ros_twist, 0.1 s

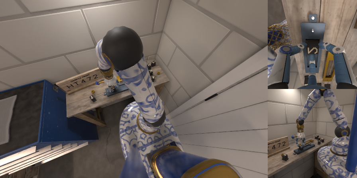R 398 154 58, 0 1 -100, 88 -48 -1, 30, tips 0 -25 146, 23 14 146, -15 9 144. Base. Camera 2 128 687, 45 -17 -88, -36 -93 0

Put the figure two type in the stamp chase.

twist: {linear: {x: -0.001, y: 0.002, z: -0.021}, angular: {x: 0.00, y: 0.00, z: 0.00}}
gripper: {position: 0.015}
thumb: {thumb_x: 0.000, thumb_y: 0.000, thumb_z: 0.000}
index: {index_x: 0.000, index_y: 0.000, index_z: 0.000}
middle: {middle_x: 0.000, middle_y: 0.000, middle_z: 0.000}
cmd_vel: {linear: {x: 0.000, y: 0.000}, angular: {z: 0.00}}
